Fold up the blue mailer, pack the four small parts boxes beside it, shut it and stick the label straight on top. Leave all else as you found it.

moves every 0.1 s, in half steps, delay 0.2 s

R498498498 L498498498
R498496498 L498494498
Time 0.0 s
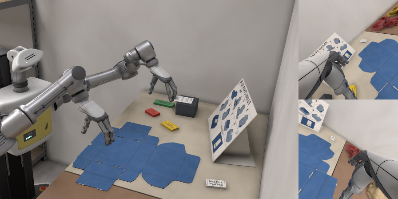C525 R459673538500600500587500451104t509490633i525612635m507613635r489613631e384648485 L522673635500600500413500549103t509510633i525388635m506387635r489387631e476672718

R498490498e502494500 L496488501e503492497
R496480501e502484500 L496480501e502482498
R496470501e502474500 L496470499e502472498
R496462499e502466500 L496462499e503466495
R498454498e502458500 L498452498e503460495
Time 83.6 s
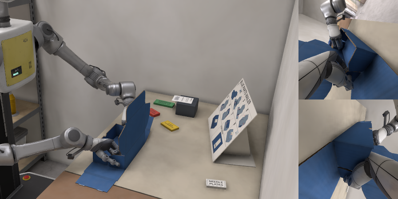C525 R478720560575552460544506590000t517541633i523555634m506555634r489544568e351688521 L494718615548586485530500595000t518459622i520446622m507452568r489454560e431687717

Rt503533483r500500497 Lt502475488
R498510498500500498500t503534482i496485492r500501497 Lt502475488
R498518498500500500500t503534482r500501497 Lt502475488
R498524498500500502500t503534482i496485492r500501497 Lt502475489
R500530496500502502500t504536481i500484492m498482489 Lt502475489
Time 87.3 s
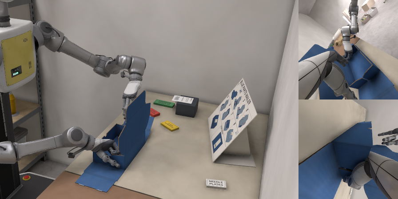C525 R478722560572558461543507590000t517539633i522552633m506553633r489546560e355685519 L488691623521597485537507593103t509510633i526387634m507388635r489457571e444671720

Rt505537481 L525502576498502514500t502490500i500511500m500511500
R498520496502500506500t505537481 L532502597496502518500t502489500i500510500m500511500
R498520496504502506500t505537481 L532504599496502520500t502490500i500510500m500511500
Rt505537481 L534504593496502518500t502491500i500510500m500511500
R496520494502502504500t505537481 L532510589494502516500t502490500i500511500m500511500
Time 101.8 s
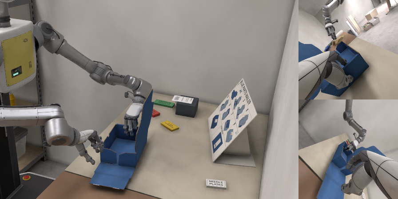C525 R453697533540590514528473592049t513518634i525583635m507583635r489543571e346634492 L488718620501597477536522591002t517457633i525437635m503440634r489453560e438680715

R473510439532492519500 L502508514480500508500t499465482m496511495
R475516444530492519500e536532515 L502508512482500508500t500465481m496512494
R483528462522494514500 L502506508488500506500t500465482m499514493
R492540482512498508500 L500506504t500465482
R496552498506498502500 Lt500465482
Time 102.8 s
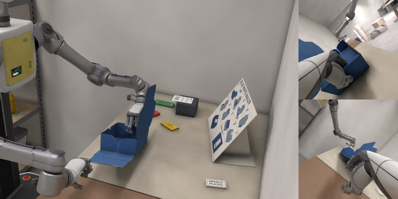C525 R446711519525586544527450582049t513518634i525583635m507583635r489543571e353650498 L488718622496592462533537587003t517458633i526437634m508439634r489453560e435683717

R500498504500500500500 Lt500465482
R502502510502500500500 Lt500465482
R506506518504500498500 Lt500465482
R506506522504500498500 Lt500465482
R506502522504500498500 Lt500465482
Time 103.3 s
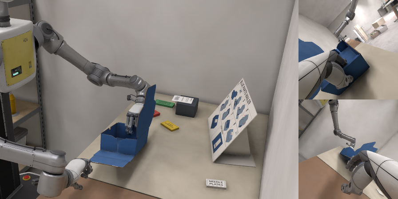C525 R447711520525586545527449582049t513518634i525583635m507583635r489543571e354651498 L488718622496592462533537587003t517458633i526437634m508439634r489453560e435683717

R506498522504500498500 L496504498508502500500t501465482
R508498522504500498500 L494504492516502496500t501465482
R508500524504498500500 L494504488522502494500t501465482
R508500524502498500500e508520510 L492504488522500494500t501465482
R508498524502500498500m500501500e506520508 L492504488522500494500t501465482
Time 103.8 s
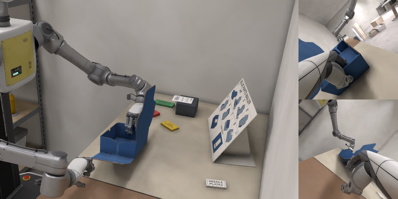C525 R449712525526583549526445580048t513518634i525583635m507582635r489543571e355654500 L488718621499595469535529589003t517458633i526438634m508439634r489452560e437681716

R508498526502500498500 L492504486522502494500t501465482
R511490532502500500500m500502500 L490506486522502492500t501465482
R513484542 L490506486522500492500t501465482
R515470548496500502500 L492506490520500494500t501465481m498513493
R517458550494500502500 L492506490516502494500t501465481
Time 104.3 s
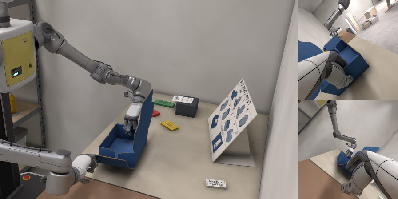C525 R452711533526582551525443578049t513518634i525583635m507583635r489543571e355656501 L487718619506599491535506593003t517458633i526438634m508440634r489453560e441677712

R519458552494502502500e510474494 L492506494512502496500t501465481i496519491
R519464558494502502500e516480498 L494508496510502498500t501465481
R521470562494500502500m500501501e520482502 L496508498506502498500t502464481
R521476562494500502500e526484504 Lt502464481
R521484560492500502500e526482504 Lt502464481i498518492
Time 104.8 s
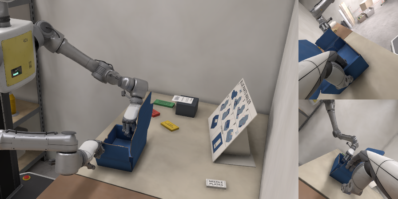C525 R457702547525585546527448581049t513518634i525583635m507583635r489543571e357651499 L487718617510599502536495593003t517459633i524439634m507440633r489453560e443675709

R519492556490502502500 Lt502464481
R517502552490502502500 Lt502464481
R517512548490502502500m500501500 Lt502464481
R517522542490500502500m500500499 Lt502464481
R517526538492500502500i500505501m500499499 Lt502464481m499512494
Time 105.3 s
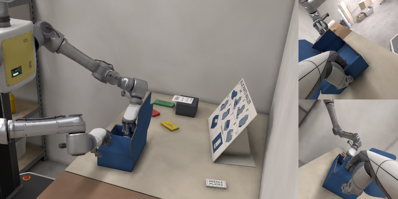C525 R462701560523589539529455585047t513518634i525579634m507584636r489543571e363647500 L487718617510599502536495593003t517459633i524439634m507440633r489453560e443675709

R515526534494502502500 Lt502464481
R517522530494502502500i501505501 Lt502464481
R510514518494500502500 Lt502464481
Ri501502501 Lt502464481
Lt502464481
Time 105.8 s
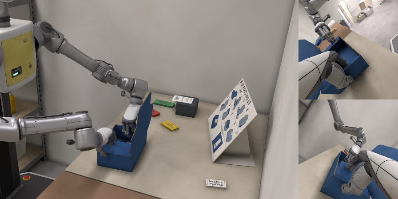C525 R466706567521591534530460587051t513517634i526584635m507583635r489543571e370648504 L487718617510599502536495593003t517459633i524439634m507440634r489453560e443675709

Rt501507500i499497500m500498500 Lt502464481
R500502502t501509499i499495499m500497499r500500498 Lt502464481
R508506496494488502500t501509499 Lt502464481
R516510492486478504500t501508499m500498500r500501498e553494527 Lt502464481
R516512494480482506500t500506499e550482523 Lt502464481
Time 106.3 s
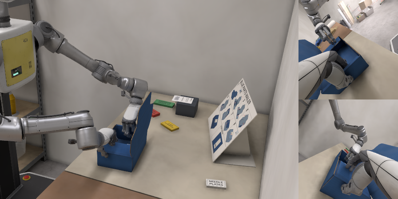C525 R467708566518593532526464590046t514520634i525583635m507581634r489543569e371648504 L487718617511599502536495593003t517459633i524439634m507440633r489453560e443675709

R508512498476492506500t500506500i500496500m500498501 Lt502464481
R502514500474500506500t500506500m500498500 Lt502464481
R500516500472502505500t500506500i500496500m500496500r500500499 Lt502464481
R500520500472504507500t500505499m500496499 Lt502464481
R502520500472504507500t500504499i500496499 Lt502464481
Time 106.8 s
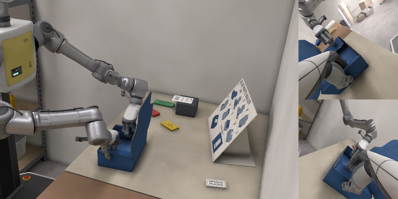C525 R468712564512599512523486596037t515526634i525579635m507579635r489544568e380642507 L487718617510599502536495593003t517459633i524438634m507440634r489453560e443675709

R502520500472502507500t500504500m500496500 Lt502464481m499512495
R500518498476502504500t499503500i500497500 Lt502464481
R498514498484502504500t499502500 Lt502464481
R498510496t500503499i500497500m500497499 Lt502464480
R498506496t500503500i500497500m500496500e504500504 Lt502464480
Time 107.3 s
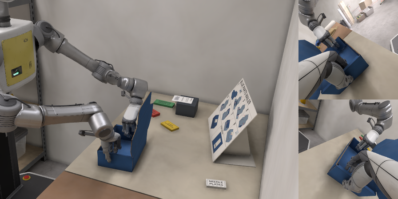C525 R469716563507600494525504597029t515530633i526576635m507575635r489544568e385638510 L487718617510599501536495593003t517459633i524438634m508440634r489453560e443675709

R498504496t500503500i500497500e502498502 Lt502464480
Rt500502500 Lt502464481
R498500498t500503500i500496500m499497500 Lt502464481
Rt500503499m499496499 Lt502464481m498512494
Rt500503499 Lt502464481
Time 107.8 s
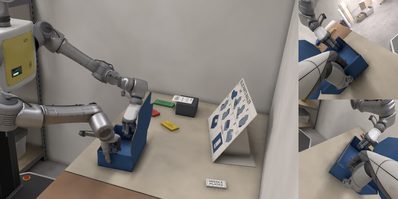C525 R468717562507600493525505597023t516534633i526573635m507572635r489544568e385637510 L487718617510599501536495593003t517459633i524438634m508440634r489453560e443675709

Rt500504499i499496499m500496499 Lt502464480
Rt500505499i499495499m500496499 Lt502464480
Rt500506499m500495499 Lt502464480
Rt500507499i500494499r500500499 Lt502464480
Rt500508498m500494498 Lt502464481
Rt500510497i499493498m500493498 Lt502464481
Rt500511497i499492498m500492498r500500499 Lt502464480
Rt500512497 Lt502464480
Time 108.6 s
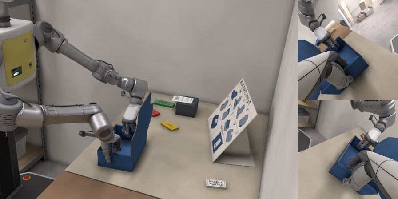C525 R468717562507600493525505597019t516535633i526571635m507570635r489544567e385637510 L487718617510599501536495593003t517459633i524438634m507440634r489453560e443675709

Rt500513496i499491498m500492497 Lt502464480
Rt501515495i499491498m499491497r500500499 Lt502464480
Rt501517494i499490497m499490496 Lt502464480
Rt501518494i498490497m499490496 Lt502464480
Rt501519494i498489497m500490496r500501499 Lt502464480i498517492
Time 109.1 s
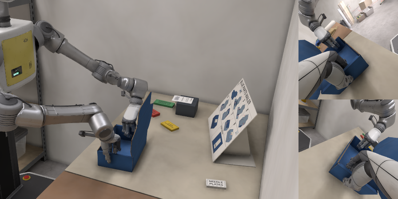C525 R468717562507600493525505597018t516536633i526569635m507569635r489544566e385637510 L487718617510599501536495593003t517459633i524438634m507440634r489453560e443675709

Rt501520493m500489496 Lt502464480
R500498500t501521493 Lt502464480
R498496500t501522492i499488497m499488496r500500499 Lt502464481
R498496500t501523491i498487496m499487495 Lt502464481
Rt501524491 Lt502464481
R498496498510498496500t502525490i498486495m499486494r500500499 Lt502464481
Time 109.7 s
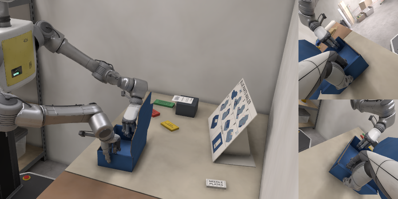C525 R468716562507600493525505597017t516536633i526569636m507569635r489545564e385637509 L487718617510599501536495593003t517459633i526438634m507440634r489453560e443675709

R498494494524498494500t502526490 Lt502464481
R498494492532498491500t502528489i498484495m499485494 Lt502464481
R498494492532498491500t502528488i498484494m500484493 Lt502464481
R496494492532496491500t502528488i498483494r500501499 Lt502464481
R496496492534496491500t502527488i497483494m499483492 Lt502464481
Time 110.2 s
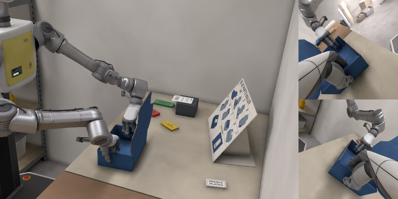C525 R468715561513598515523482596012t517540633i526568635m507568635r489545563e379644507 L487718617510599501536495593003t517459633i526438633m507440634r489453560e443675709

R498496494532498493500t501526488i497483494 Lt502463481
R498498496530498493500t501525488m499485492 Lt503463481
R498496498520498496500t501527487i498486494m500485492r500500499e502522510 Lt503463481
Rt501527487i497485494 Lt503463480m498511495
Rt501528487i497484494m498484492 Lt503463480
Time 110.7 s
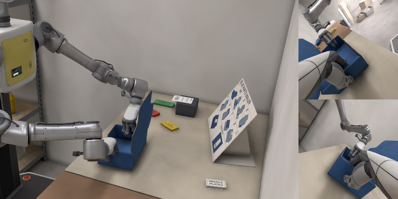C525 R468715560518591537519460590004t518544631i526564634m508564634r489546562e375654509 L487718617510599502536495593003t517459633i526439633m507440633r489453560e443675709

Rt501528486i497483493m497483491r500500499 Lt503463480m499511495
R500498502500500500500t500527487i498484493m498484491 Lt503463480
R500498504490502502500t499520491i498487495m500487493 Lt503463480
R500498508476502506500t498514495i499491497m501490495r500501499 Lt503463480
R500498510470502509500t497511496i499493497m500492496 Lt503463480
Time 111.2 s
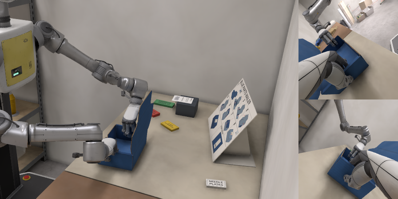C525 R468715560516593532520465592004t518543631i525564635m506564635r489546561e376652508 L487718617510599502536495593003t517459633i526439633m507440634r489453560e443675709

R502502510468504509500t496509497i499494498m500493497 Lt503463480
R502506508472504507500t496508498i499496499m500495498 Lt503463480
R500508506478502504500t496507497i499497499m500496498 Lt503463480
R500512504486500502500t496508498i500499500m500497499 Lt503463480
R500516504t496509497i500497500m500496499 Lt503463480
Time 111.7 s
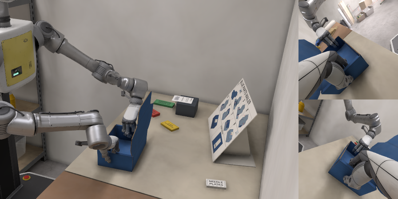C525 R468717561511599509523489597005t517540633i525562634m507562634r489547560e380643508 L487718617510599502536495593003t517459633i526439633m507440634r489453560e443675709

R498522502t496509498i500498500m500497499 Lt503463480
R498524502t495508497 Lt503463480
R496530502t495507498 Lt503463480
R496534500t500509497i499497499e506516510 Lt503463480
R496534500t501509497e506514510 Lt503463480
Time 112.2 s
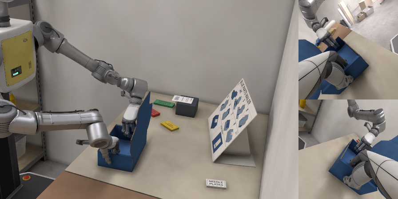C525 R469718561513599507523490597006t517539633i525561635m507561634r489547559e381643508 L487718617511599502536495593003t517459633i526438633m507440634r489453560e443675709

Rt501509497e508514510 Lt503463480
Rt501509497 Lt503463480
Rt501510497 Lt503463480
Rt501512497i500497499m500497499 Lt502470485i497514494m499509496
R494526498t502520493i499493497m499493497r500499503 L498506500t501488496i499505498m500504499
R494518500t503525490i498491496m499491496r500499502 L498504500t500501500i501500500m501500500
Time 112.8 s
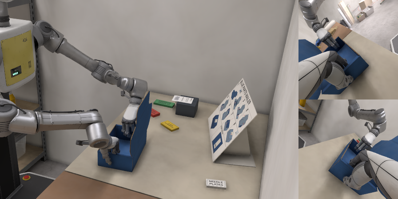C525 R469718561514599507523490597006t517539633i525560634m507561634r489547558e381643508 L486718617511599502536495593003t517459633i525438633m507440634r489453560e443675708

R494512500t503525489i498491496 L498502500i501499500m500499500
R494506500t503526489i498490496m500490495r500500502 L498498502i500499500
R494504500t503525489i499490496 L498474502t500500499i500499500m499499500
Rt502525490 L498446502t500501500i500498500m500497500
R494504502502502504500t502525490 L498430502t499507500i500492501m500492500r500501503
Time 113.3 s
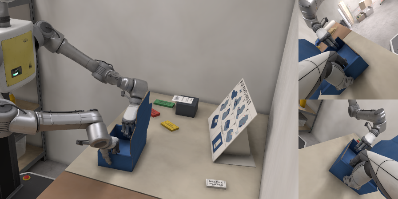C525 R469718561512599507523490597004t517540633i524560634m507560634r489547559e381642508 L486717617510599502536495593008t517462633i526436634m507438634r489453560e443675709

Rt502525490r500500501 L498428500t498511501i500486501m500487500r500501505
Rt503525490 L498432500t498513501i499485501m500487501r500501506
R496504500t503525490 L500434500t498510501m500490501r500501506
Rt503525490 L498458502t499506500r500501505
Rt503525490 L498482502i500500501r500502504
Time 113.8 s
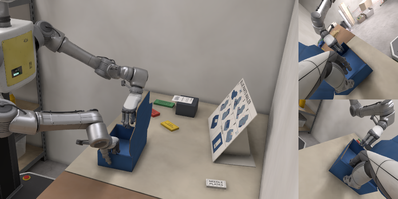C525 R469718561512599508523490597004t517540633i525561634m508560634r489547560e381642508 L487700617511599502536495593034t515473634i526421635m507424635r489454566e448667710

Rt503525489 Li500502500
Rt503525489
Rt503525489 Li500502500r500500501
Rt503525489 L498500500
Rt503525490
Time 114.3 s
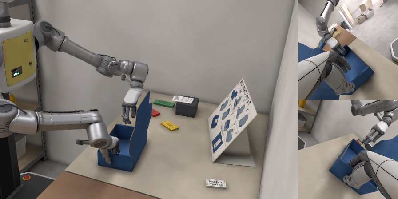C525 R469718561512599507523490597004t517541634i525561634m508561634r489547560e381642508 L486697617510599502536495593039t514477634i525421636m507421635r489456571e448666710

Rt503524489 L496500502
Rt503525489
Rt503525489
Rt504525490m498489495
Rt504525489
Rt504525489 Lt500501500i500499500
Rt504524489 Lt499507502i500491502m500495501r500501504
Rt504524489 Lt497518502i500481502m500485502r499501522
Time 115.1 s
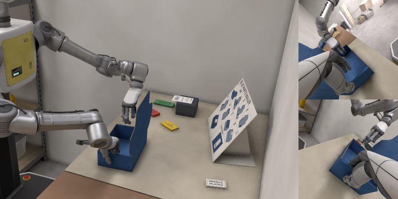C525 R469718561512599508523490597004t517541634i525561634m506561634r489547560e381642508 L486697617510599502536495593040t514477634i525421636m507421635r489456571e448666710

Rt504524489 Lt496527500i500472500m500475501r498476551
Rt504524489 Lt496525497i499479498m500473499r498447555
Rt504524489 Li499486497m500481498r500434535
Rt504524489 Lr501452509
Rt504524490
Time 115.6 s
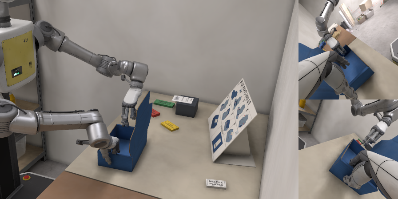C525 R469718561512599508523490597004t517540633i525561634m506561634r489547560e381642508 L486697617510599502536495593099t509508634i524393637m507391636r487411633e448666710

Lr501492499
L500496508500492502500t501494501i501500500m500504500r500503500
L502494524496478504500t501491501i501504500m500507500r500508500
L505494538494466504500t502488500i500507499m500510500r500511500
L505494544494462504500t502490500i500506499m500511500r500510500
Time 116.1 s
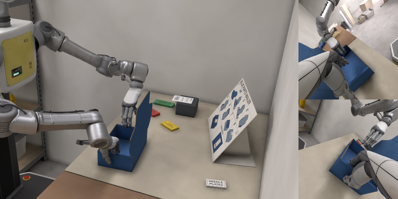C525 R469718561512599508523490597004t517540633i525561634m506560634r489547560e381642508 L486697618509600502533495594099t509507634i525392636m507390635r489391632e447667712

L505494544494462506500t501496500i500504498m500505500r500504500
L505494542494462506500t500498500i500500499m500505500r500503500
L503496542494462506500t500499500i500503500
L503496542494462506500t500496500i500501500m500501500
L505494542494462506500t500489500i500506500m500502500
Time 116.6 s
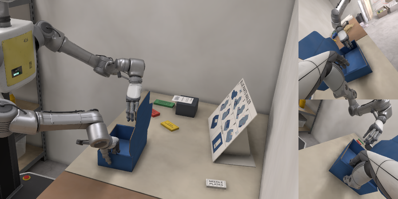C525 R469718561512599508523490597004t517540633i525561634m506560634r489547560e381642508 L488695629504600499499502600079t511496634i525400635m507402635r489401632e441673725

L505494542496462504500t500501500i500502500m500501500
L505494542496462504500t500503500
L505496542494462506500
L507496542494462506500
L507496542496462504500
